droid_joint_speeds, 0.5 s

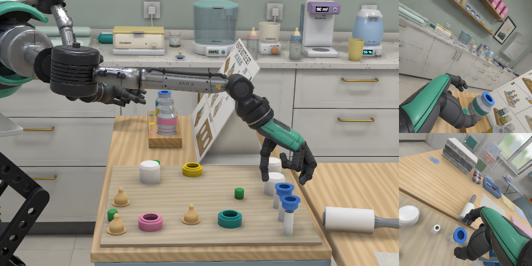R joints 95 94 -97 64 86 -48 12, 391 -762 111, 1 0 -100, 77 -64 1, 63, tips 15 8 125, 23 86 126, 7 85 126, -10 40 66, -21 39 59. L joints 108 4 -137 113 -156 92 38, 504 -5 89, 80 -48 -36, -51 -86 -1, 66, tips 15 -6 124, 24 -87 126, 6 -87 125, -10 -40 66, -22 -39 60. Torso joints 315. Base. Camera -542 -1703 642, 57 76 -32, 80 -59 2

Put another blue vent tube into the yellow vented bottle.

[-0.06, -0.02, -0.05, -0.04, 0.06, 0.09, -0.01, 0.60, 0.000, 0.020, 0.000, 0.000, -0.025, 0.000, 0.000, -0.022, 0.000, 0.000, 0.000, 0.000, 0.000, 0.000, 0.000, 0.00, 0.00, 0.00, 0.00, 0.00, 0.00, 0.00, 0.31, 0.000, 0.000, 0.000, 0.000, 0.000, 0.000, 0.000, 0.000, 0.000, 0.000, 0.000, 0.000, 0.000, 0.000, 0.000, 0.000, 0.000, 0.000, 0.000]
